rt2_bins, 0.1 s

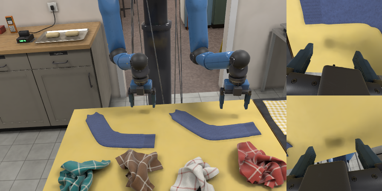R 389 -26 852, 0 0 -100, 0 -100 0, 94. L 406 384 866, 0 0 -100, 0 -100 0, 94. Base. Camera 1382 164 1547, -83 -15 -54, -14 99 -7

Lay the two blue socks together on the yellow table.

0 128 128 128 128 128 128 0 128 128 128 128 128 128 0 128 128 136
